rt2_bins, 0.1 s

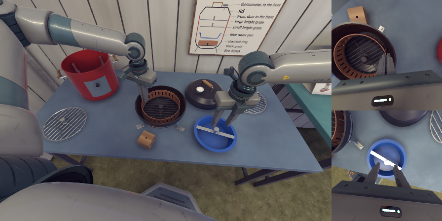R 472 -117 121, 0 0 -100, 34 -94 0, 50. L 522 245 107, 1 0 -100, 17 98 0, 3. Camera 128 22 580, 59 17 -79, 28 -96 0

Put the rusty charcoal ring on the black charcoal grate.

0 128 128 128 128 128 128 155 128 128 128 128 128 128 255
